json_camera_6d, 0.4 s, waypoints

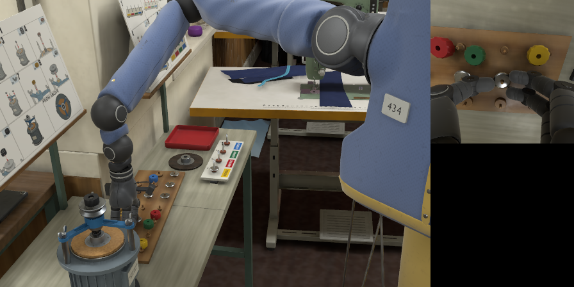R -237 246 1600, 4 89 45, -15 45 -88, 20, tips 0 -24 159, 15 20 160, -15 17 160. Base. Camera 936, -4 -90 -44
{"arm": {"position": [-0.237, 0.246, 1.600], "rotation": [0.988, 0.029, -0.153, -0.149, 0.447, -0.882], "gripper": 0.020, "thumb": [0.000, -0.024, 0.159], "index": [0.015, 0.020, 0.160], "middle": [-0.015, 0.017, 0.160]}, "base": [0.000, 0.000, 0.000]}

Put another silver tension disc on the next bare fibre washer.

{"arm": {"position": [-0.237, 0.242, 1.598], "rotation": [0.988, 0.029, -0.153, -0.149, 0.447, -0.882], "gripper": 0.005, "thumb": [0.000, -0.021, 0.157], "index": [0.015, 0.018, 0.160], "middle": [-0.015, 0.017, 0.160]}, "base": [0.000, 0.000, 0.000]}
